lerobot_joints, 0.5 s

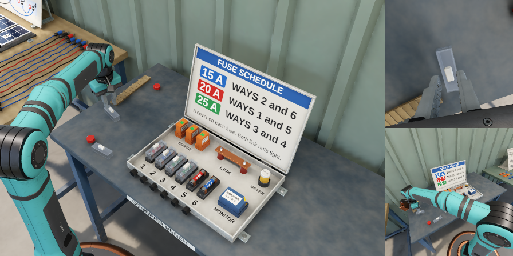R joints -11 -3 107 0 76 -48, 613 109 65, 0 0 -100, -85 52 0, 24. Camera -330 -598 1032, 67 26 -70, 35 -94 -1
{"j1.pos": -11.1, "j2.pos": -2.7, "j3.pos": 106.6, "j4.pos": 0.0, "j5.pos": 75.8, "j6.pos": -47.6, "grip.pos": 22}

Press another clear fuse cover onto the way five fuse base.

{"j1.pos": -11.5, "j2.pos": -1.6, "j3.pos": 109.0, "j4.pos": 0.0, "j5.pos": 72.3, "j6.pos": -47.2, "grip.pos": 22}
